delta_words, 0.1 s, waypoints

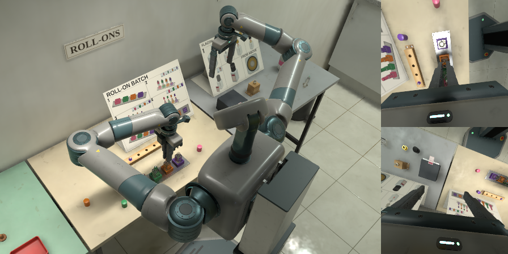R 203 1020 1352, 0 100 1, -63 1 -78, 128. L -21 1241 994, 0 100 0, 66 0 -75, 12. Base. Camera 2137, 5 72 69, 100 -6 0

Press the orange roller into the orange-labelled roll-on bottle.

R right 0 tipaway 0 L down 15 near 1 tipaway 0 close 12 B500500500
